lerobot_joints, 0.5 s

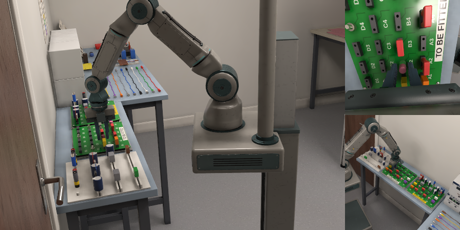R joints 2 39 -7 110 8 32 58, 539 -62 48, 1 0 -100, -95 -31 -1, 23. Torso joints 575. Base. Camera 104 1454 725, 9 -93 -36, -100 -7 -6
{"j1.pos": 1.9, "j2.pos": 38.6, "j3.pos": -7.0, "j4.pos": 109.9, "j5.pos": 8.3, "j6.pos": 31.5, "j7.pos": 57.5, "grip.pos": 21, "t1.pos": 575.0, "forward.pos": 0.0, "left.pos": 0.0, "turn_left.pos": 0.0}

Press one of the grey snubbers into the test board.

{"j1.pos": 1.4, "j2.pos": 36.6, "j3.pos": -7.5, "j4.pos": 110.1, "j5.pos": 8.0, "j6.pos": 33.4, "j7.pos": 57.9, "grip.pos": 29, "t1.pos": 575.2, "forward.pos": -0.1, "left.pos": 0.0, "turn_left.pos": 0.0}
